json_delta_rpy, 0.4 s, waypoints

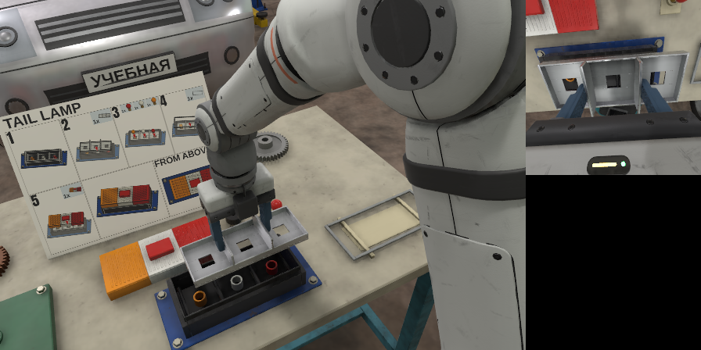R 460 220 130, -1 -1 -100, 37 -93 1, 75. Camera -4 190 639, 77 -2 -64, -8 -100 -6

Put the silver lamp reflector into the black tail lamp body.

{"arm": {"position": {"x": -22.1, "y": 23.8, "z": -29.9}, "rotation": {"roll": 0.2, "pitch": 0.3, "yaw": 0.1}, "grip": 0.63}}
